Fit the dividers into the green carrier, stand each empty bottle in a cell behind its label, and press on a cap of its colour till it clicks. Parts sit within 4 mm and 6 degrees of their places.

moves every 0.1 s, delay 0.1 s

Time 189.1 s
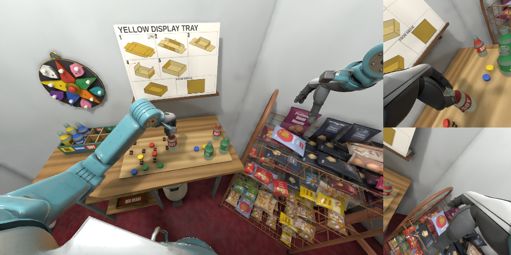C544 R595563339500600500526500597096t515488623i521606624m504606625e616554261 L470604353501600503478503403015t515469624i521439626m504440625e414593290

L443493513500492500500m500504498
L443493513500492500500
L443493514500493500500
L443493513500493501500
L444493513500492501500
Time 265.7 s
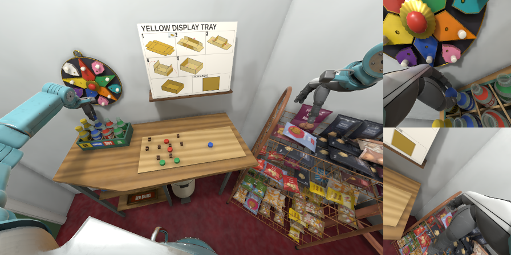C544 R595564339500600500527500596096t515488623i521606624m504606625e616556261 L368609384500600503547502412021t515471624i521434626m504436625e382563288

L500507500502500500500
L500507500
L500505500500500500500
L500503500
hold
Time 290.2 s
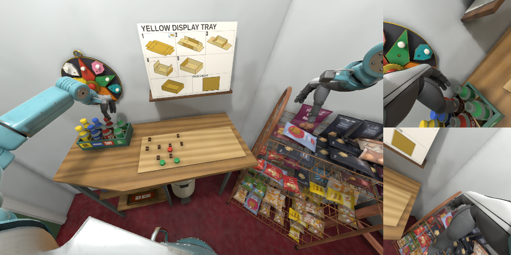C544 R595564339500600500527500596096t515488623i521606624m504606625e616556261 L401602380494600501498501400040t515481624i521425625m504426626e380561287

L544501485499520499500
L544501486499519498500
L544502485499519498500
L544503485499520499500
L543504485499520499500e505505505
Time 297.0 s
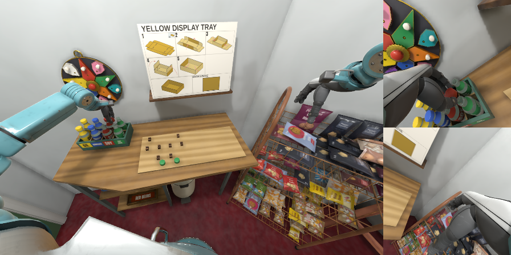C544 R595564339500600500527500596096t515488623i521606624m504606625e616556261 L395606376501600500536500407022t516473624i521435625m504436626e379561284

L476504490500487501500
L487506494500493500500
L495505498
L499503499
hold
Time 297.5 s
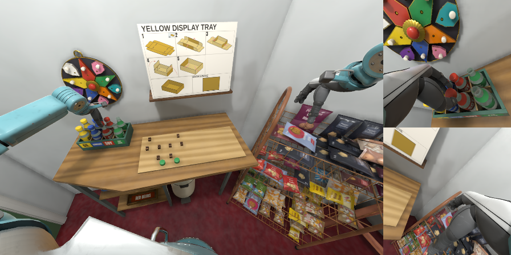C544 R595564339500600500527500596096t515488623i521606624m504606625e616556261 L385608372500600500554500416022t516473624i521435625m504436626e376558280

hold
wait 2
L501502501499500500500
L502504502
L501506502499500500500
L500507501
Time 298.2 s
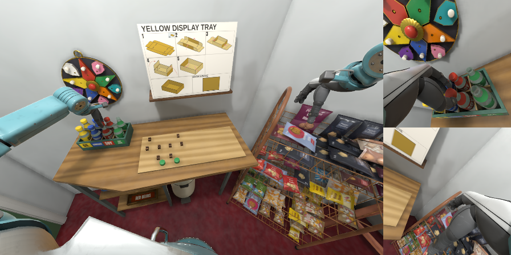C544 R595564339500600500527500596096t515488623i521606624m504606625e616556261 L385609372500600500554499416022t516473624i521435625m504436626e377559281

L500507500
L500506499
hold
L500501500
hold
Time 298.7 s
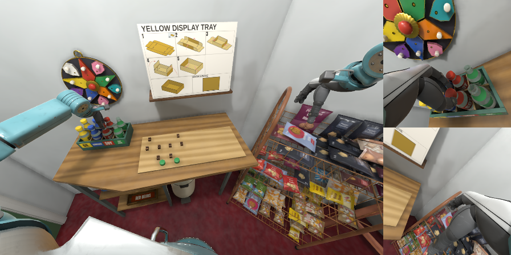C544 R595564339500600500527500596096t515488623i521606624m504606625e616556261 L385612372500600499553499415022t515473624i521435625m504436626e377561281

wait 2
L500501500t500497499i500502499m500501499
L500502500t500499500i500501500m500501500
Lt500501500i500499500m500499500
Lt500502500i500498500m500498500
Lt500502500i500497500m500497500
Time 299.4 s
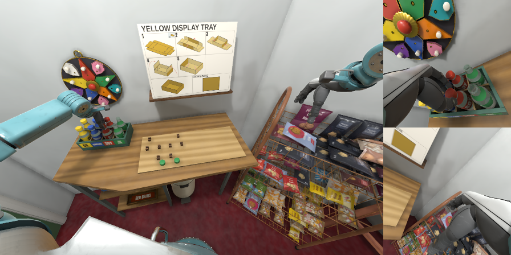C544 R595564339500600500527500596096t515488623i521606624m504606625e616556261 L385613372500600499553499416024t515474624i521434625m504435626e377561281

Lt500503500i500497500m500497500
Lt500504500i500495500m500493500
hold
hold
hold
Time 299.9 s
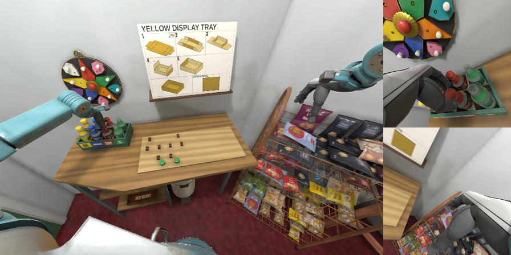C544 R595564339500600500527500596096t515488623i521606624m504606625e616556261 L385613372500600499553499415035t515478624i521428625m504428626e377561281

L500494500t500503500i500497501m500498500
L501488500
L506480500500502500500t500502500i500498500
L514478501500504500500
L529486502500507500500
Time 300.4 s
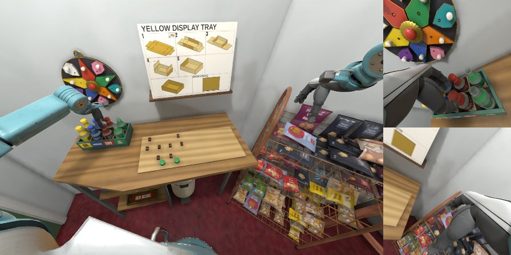C544 R595564339500600500527500596096t515488623i521606624m504606625e616556261 L387607372500600499552499415040t515481624i521426626m504426626e377559281

L543499501500511500500
L552509496500514500500
L555512488500515500500
L554513481500515500500
L552514476500515499500
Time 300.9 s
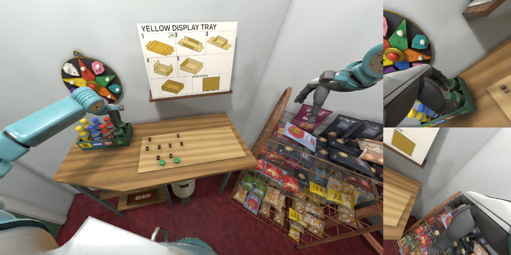C544 R595564339500600500527500596096t515488623i521606624m504606625e616556261 L411608369500600499532500405040t515481624i521426625m504426626e380564284

L551514473500515499500
L550514471500515499500e502508498
L549514469500515500500
L548514468500515500500
L548514467499515499500
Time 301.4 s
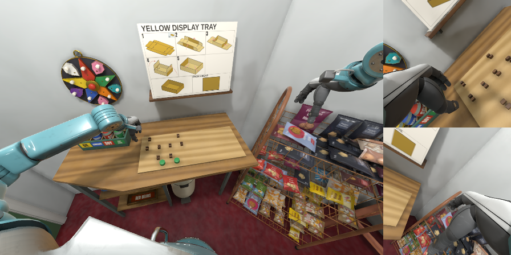C544 R595564339500600500527500596096t515488623i521606624m504606625e616556261 L440616353500600500503500400040t515481624i521426625m504426626e382571283

L547514468499515499500
L545520469500515500500
L541528472500513500500
L530535479500510500500
L519536487500506500500
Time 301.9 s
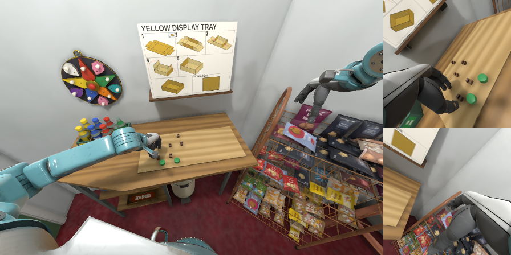C544 R595564339500600500527500596096t515488623i521606624m504606625e616556261 L461628338500600500479500402040t515481624i521426625m504426626e389583282

L509529494500503500500
L503519498
L500509500
hold
hold
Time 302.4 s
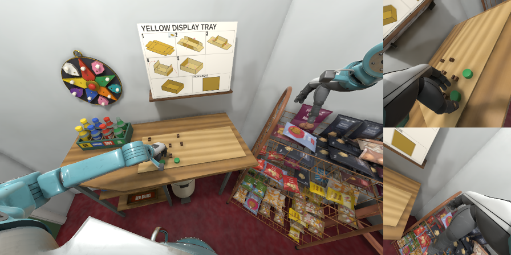C544 R595564339500600500527500596096t515488623i521606624m504606625e616556261 L463637336500600500476500403040t515481624i521426625m504426626e391587280

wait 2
L499504500
L499507500
L500510500
L501510500t500497500i500502500m500503500
L501509500t500494500i500504500m500506500
L500507500i500505500
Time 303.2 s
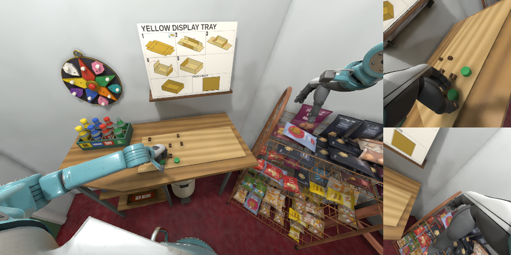C544 R595564339500600500527500596096t515488623i521606624m504606625e616556261 L463640336500600500476500403040t515481624i521426625m504426626e392588279

Lt500495500i500504500m500506500
Lt500496500i500504500m500506500
Lt500496500i500504500m500506500
Lt500496500i500504500m500506500
Lt500501500i500504500m500501499
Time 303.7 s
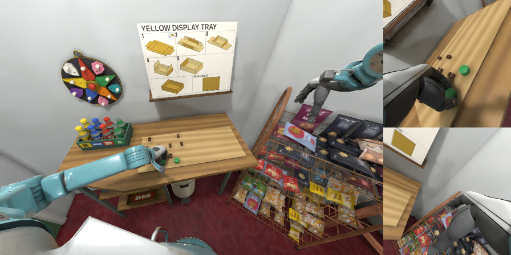C544 R595564339500600500527500596096t515488623i521606624m504606625e616556261 L463642336500600500477500403024t515473625i521433625m504436626e392589278

Li500505500m500500499
Lt500496499i500501500m500503499
Lt501490498i499502499m500504499
Lt501489498m500504499
Li500503499
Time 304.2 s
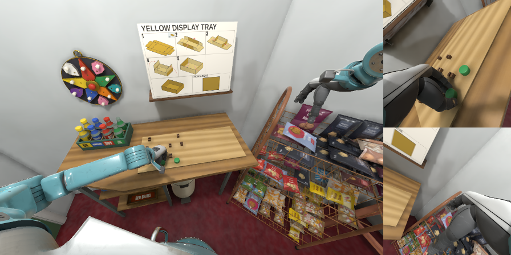C544 R595564339500600500527500596096t515488623i521606624m504606625e616556261 L463642336500600500476500403022t516473624i521435625m504437626e392589278

Lt500492498i500504499m501504499
hold
hold
L500495500
L499489501e496492504
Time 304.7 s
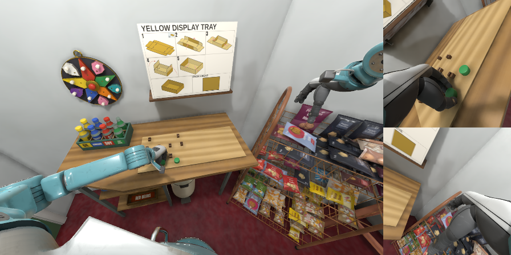C544 R595564339500600500527500596096t515488623i521606624m504606625e616556261 L463642336500600500476500403022t516472624i521435625m504437626e392588278

L493479505
L485472511500499500500
L474472520500498500500
L465475528500497500500
L460478531499496500500
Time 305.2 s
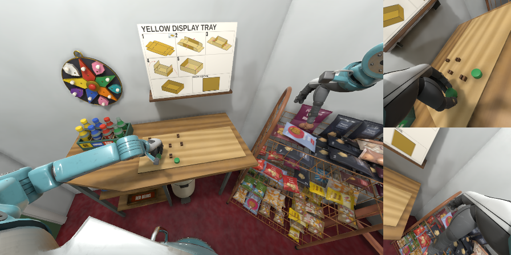C544 R595565340500600500525500597096t515488623i521606624m504606625e617557262 L456632341500600500480500402022t516472624i521435625m504437626e386579279

L460479532500496500500
L460480532500497500500
L459480532500497500500m500506498
L459479532500496500500t499492498
L459480532501496500500t499491498i500505499
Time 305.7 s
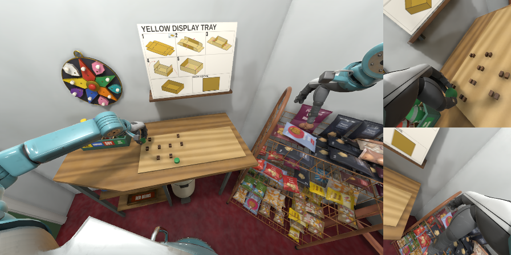C544 R595565340500600500525500597096t515488623i521606624m504606625e617557262 L434621357500600499486499401021t516472624i521435625m504437626e380567280

L460480532501497500500t499490498
L460480532500497500500i500506498
L460480532500496500500t500489497m500506497
L460480532500496500500
L461481531501497501500i499504499
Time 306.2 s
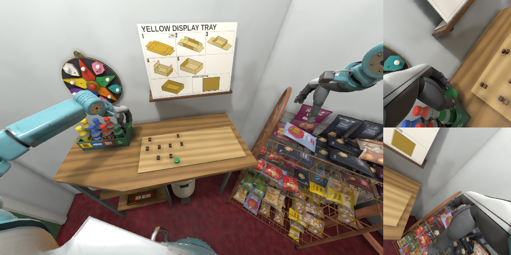C544 R595565340500600500525500597096t515488623i521606624m504606625e617557262 L415611372500600500492500400021t515472624i522436625m504437626e381564282

L463484529501497501500
L470495523500497501500
L479506516
L488512509
L495511504
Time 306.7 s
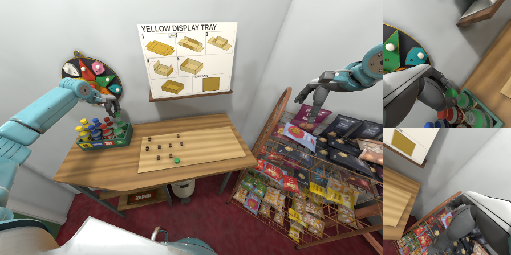C544 R595565340500600500525500597096t515488623i521606624m504606625e617557262 L397607385500600499496499400021t515472624i521435625m504437625e387565290

L499507500
hold
hold
hold
hold
L501502501500500499500
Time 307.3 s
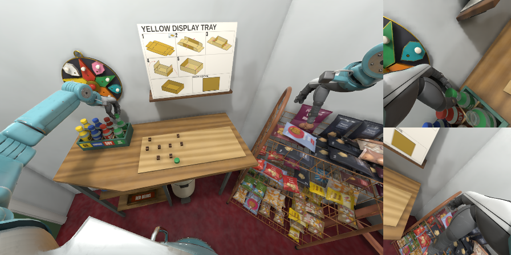C544 R595565340500600500525500597096t515488623i521606624m504606625e617557262 L397610386499600500496500400021t515472624i521435625m504437625e387565290

L501505501
L501506501
L501507500
L500507500
L500506500
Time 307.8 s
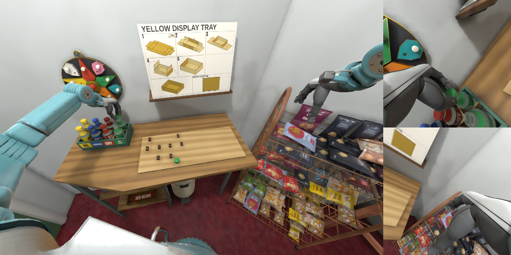C544 R595565340500600500525500597096t515488623i521606624m504606625e617557262 L397612386500600500496500400021t515472624i521435625m504437625e388567290

hold
hold
hold
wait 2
L500501500t500495499i500502499m500503499
L500502500t500499500i500501500m500501500
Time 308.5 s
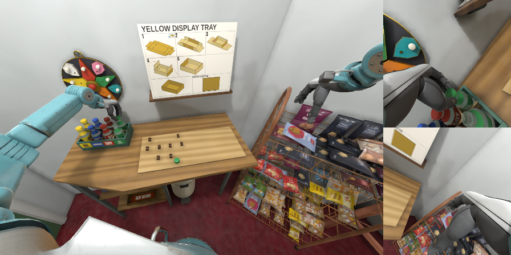C544 R595565340500600500525500597096t515488623i521606624m504606625e617557262 L397613386500600500496500400021t515472624i521435625m504437625e388567290

Lt500501500i500499500m500499500
Lt500501500i500498500m500498500
Lt500502500i500497500m500497500
Lt500503500i500497500m500497500
Lt500505500i500494500m500492500
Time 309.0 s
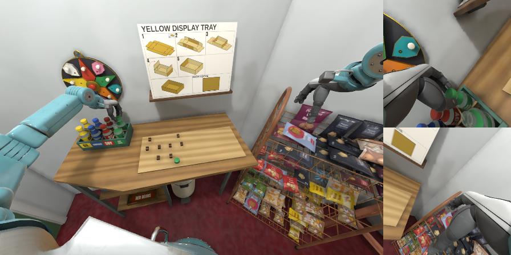C544 R595565340500600500525500597096t515488623i521606624m504606625e617557262 L397614386500600500497500400026t515475624i521432625m504435626e388567290

Lt500504500i500496500
hold
hold
L500495500t500502500i500497500m501498500
L500489499
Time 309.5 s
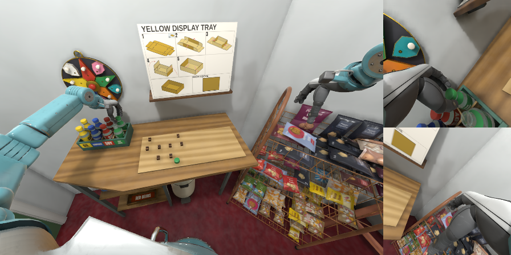C544 R595565340500600500525500597096t515488623i521606624m504606625e617557262 L397614386500600500496500400036t515479624i521428625m504427626e388567290

L503481497
L509479494m500499500
L521487488
L533499481
L541509476e491500488
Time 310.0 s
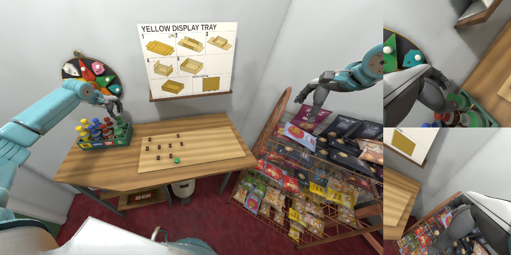C544 R595565340500600500525500597096t515488623i521606624m504606625e617557262 L403606382500600500497500400040t515480624i521425625m504425626e385565289

L545514474
L547516473500501500500
L547516473
L547516473
L547516472
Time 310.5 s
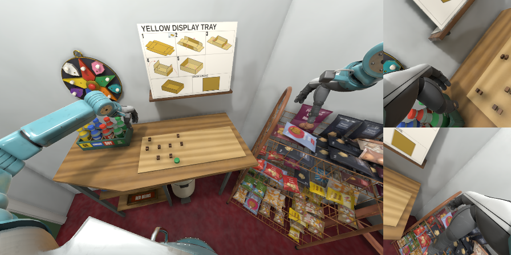C544 R595564339500600500527500596096t515488623i521606624m504606625e616556261 L430613370500600501494501400040t515480624i521425625m504425626e383568287

L547516472
L547515473
L547515473
L547515473
L547516473
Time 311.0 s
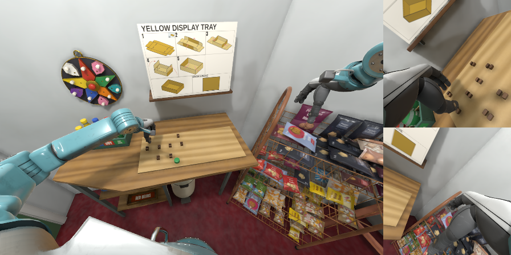C544 R595564339500600500527500596096t515488623i521606624m504606625e616556261 L452620356500600500494500400040t515480624i521425625m504425626e390577288

L547516473e528524506
L547516473
L545517474
L537521478
L527525484
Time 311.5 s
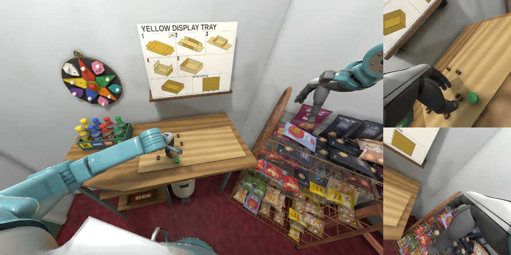C544 R595564339500600500527500596096t515488623i521606624m504606625e616556261 L476629342500600500494500400040t515480624i521425625m504425626e405590291

L515522491
L505516496
hold
L500503500
hold
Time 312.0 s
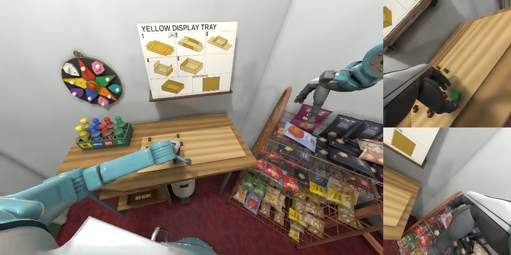C544 R595564339500600500527500596096t515488623i521606624m504606625e616556261 L481637339500600500494500400040t515480624i521425625m504425626e411596288

L500500500
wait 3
L500503500
L500507500
L500510500
L500510500t500497500i500502500m500503500
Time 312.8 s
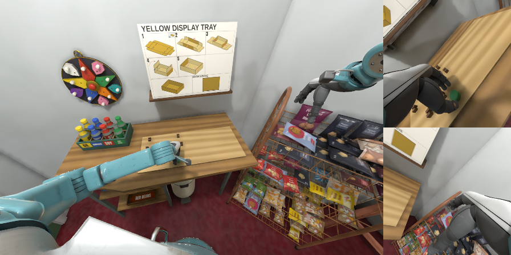C544 R595564339500600500527500596096t515488623i521606624m504606625e616556261 L481639339500600500494500400040t515480624i521425625m504425626e411597288

L500509500t500495500i500504500m500506500
L500507500t500495500
Lt500495500i500504500m500506500
Lt500496500i500504500m500506500
Lt500496500i500504500m500506500
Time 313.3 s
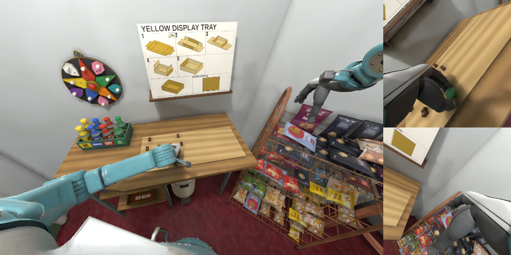C544 R595564339500600500527500596096t515488623i521606624m504606625e616556261 L481642339500600500494500400030t515475624i521429625m504431626e411597287

Lt500496500i500504500m500506500
Lt500501500i500504501m500501500
Li500504500m500500499
Lt500495499i500501500m500502499
Lt501489498i500502499m500504499
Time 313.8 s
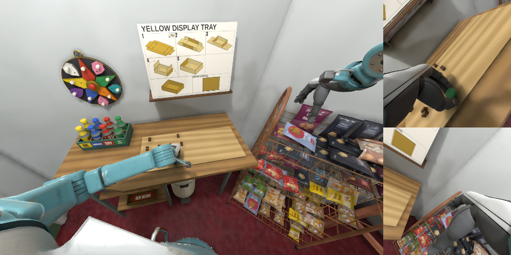C544 R595564339500600500527500596096t515488623i521606624m504606625e616556261 L481642339500600500494500400025t515475625i521435626m504436626e411597287

Lt501491498i500500499m500503499
Li500503499m500504499
Lt500493498
hold
Li499504499
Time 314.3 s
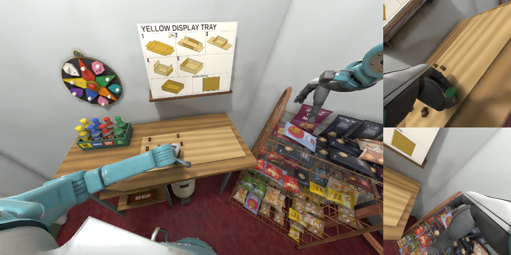C544 R595564339500600500527500596096t515488623i521606624m504606625e616556261 L481642339500600500494500400022t516472624i521433625m504436626e411597287

L500498500
L500493500m500504498
L500482501e498493508
L499470501
L495459502
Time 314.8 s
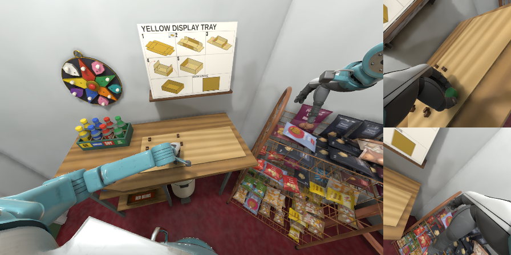C544 R595564339500600500527500596096t515488623i521606624m504606625e616556261 L481637339500600500494500400022t516472624i521433625m504437625e411595289

L489452505
L480451508499499500500
L471457512499498500500t499491498i500505499m501504499
L462466516500498500500
L455476519500497500500t500490498i500506499e467474497
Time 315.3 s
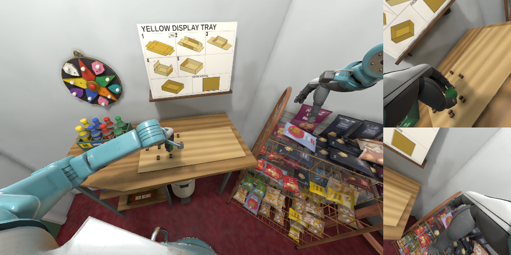C544 R595564339500600500527500596096t515488623i521606624m504606625e616556261 L472614343500600500496500400022t515472624i521434625m504437625e402586294

L452483520500497500500m500505498e465473492
L450488521500497500500e467473488
L449492521500497501500
L448495521500497501500
L448497522500496500500
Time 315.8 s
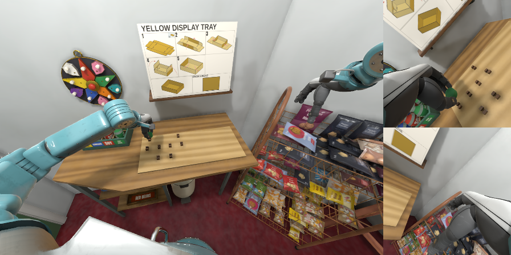C544 R595564339500600500527500596096t515488623i521606624m504606625e616556261 L449607353500600500501500400021t515472624i521434625m504437625e388574289

L449498522500496500500
L449499521500497500500
L448500521501497500500
L448500522501497500500
L449500521500497500500
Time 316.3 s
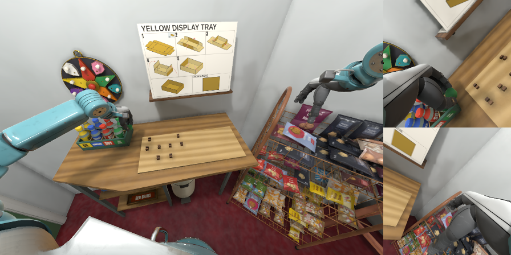C544 R595564339500600500527500596096t515488623i521606624m504606625e616556261 L422606364500600500506500400021t515472624i521434625m504437625e378563282

L455501519500497500500
L463502516500497501500
L474504511
L487506505
L496506501
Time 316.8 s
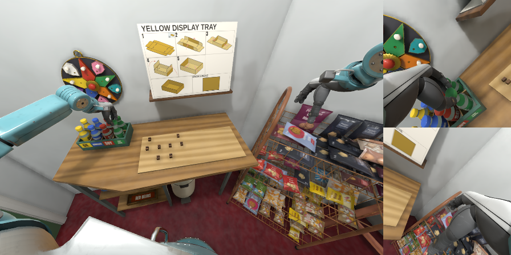C544 R595564339500600500527500596096t515488623i521606624m504606625e616556261 L400607373500600500511499401021t515472624i521434625m504437625e377560281

hold
hold
hold
hold
hold
L500502500502500498500
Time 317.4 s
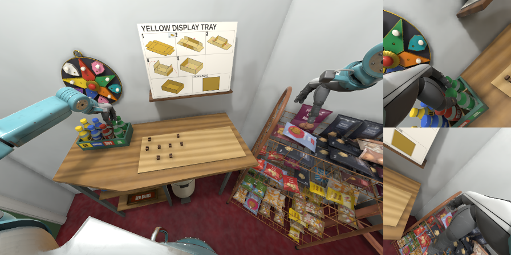C544 R595564339500600500527500596096t515488623i521606624m504606625e616556261 L399608374500600500511500401021t515472624i521434625m504437625e377560281

L500504500503500496500
L500505500
L500506500
L500507500
L500506500
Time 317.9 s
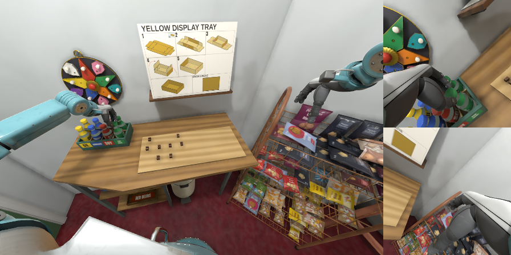C544 R595564339500600500527500596096t515488623i521606624m504606625e616556261 L400611374503600502511502401021t515472624i521434625m504437625e376560280

L500504500
hold
L500500500
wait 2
L500501500t500495499i500503499m500503499
Lt499500500i500501500m500501500
L500502500t500501500i500499500m500499500
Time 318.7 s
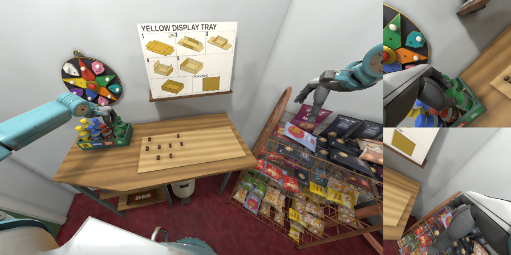C544 R595564339500600500527500596096t515488623i521606624m504606625e616556261 L399612374503600502511502401022t515472624i521434625m504437625e376560280

Lt500501500i500498500m500498500
Lt500502500i500497500m500497500
L500499500t500502500i500497500m500497500
L500496500t500506500i500495500m500492500
L500491500t501504500m500494500
